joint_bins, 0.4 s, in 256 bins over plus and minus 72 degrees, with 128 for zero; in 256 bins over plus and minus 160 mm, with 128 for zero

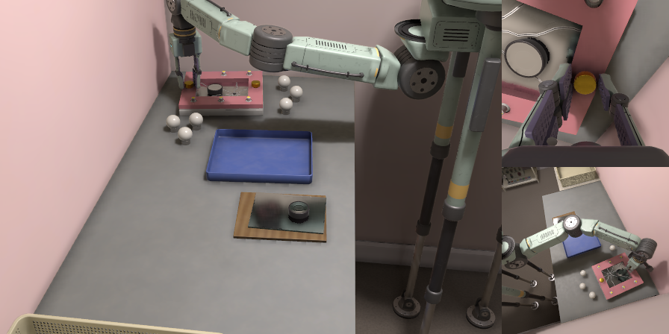R joints -12 100 92 59 -99 -93 -163, 852 -196 60, 0 0 -100, 90 44 0, 33. Torso joints 581. Base. Camera 433 1373 860, 12 -81 -57, -99 -14 -2

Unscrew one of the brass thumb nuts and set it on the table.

128 126 124 128 132 126 211 70 129 128 128 128
